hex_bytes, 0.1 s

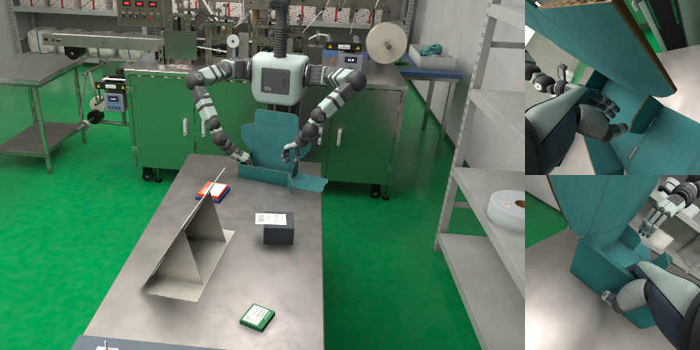R -51 992 2124, 14 94 30, 96 -5 -29, 3, tips 17 34 102, 18 50 104, 4 49 103, -11 49 101. L 165 923 2058, 2 100 0, 82 -1 -57, 21, tips 13 -22 104, 18 -56 106, 4 -55 105, -10 -53 102. Base. Camera 1814, 1 44 90, 100 -3 0

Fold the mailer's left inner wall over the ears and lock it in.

800800800800800800FE5800800800800800800800800800800800800800800800800800800AA8800800800800800800800800800800800800800800800
